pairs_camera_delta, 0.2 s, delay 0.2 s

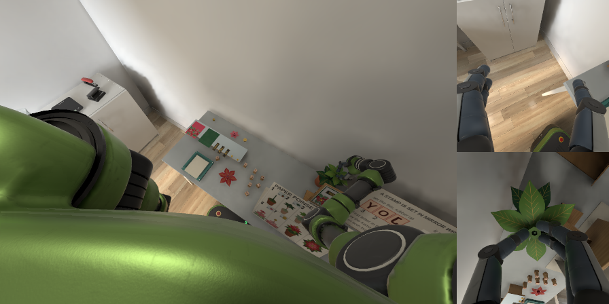R 614 116 841, 0 45 89, -4 89 -45, 12, tips 0 -14 145, 12 14 146, -12 16 146. L -621 81 784, -29 -28 92, 90 -41 16, 126, tips 0 75 145, 12 -74 147, -12 -74 147. Base. Camera 1013, 0 -43 -90

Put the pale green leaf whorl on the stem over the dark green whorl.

R: position x=+0 y=+4 z=+9 rotation rx=+0.1 ry=+0.0 rz=+0.0 grip=-12 thumb thumb_x=+0 thumb_y=+7 thumb_z=-2 index index_x=+0 index_y=-4 index_z=-1 middle middle_x=+0 middle_y=-7 middle_z=-2 | L: position x=+0 y=+0 z=+0 | base forward=+0 left=+0 turn_left=+0.0
